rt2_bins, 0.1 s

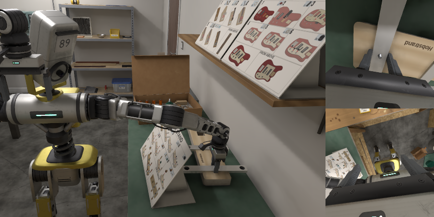R 278 22 512, 0 0 -100, 0 -100 0, 110. L 109 722 58, -1 0 -100, -100 8 1, 40. Base. Camera 962 324 783, -90 14 -42, 13 99 4

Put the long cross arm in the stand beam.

0 128 128 128 128 128 128 0 127 128 127 128 128 128 255 128 128 128
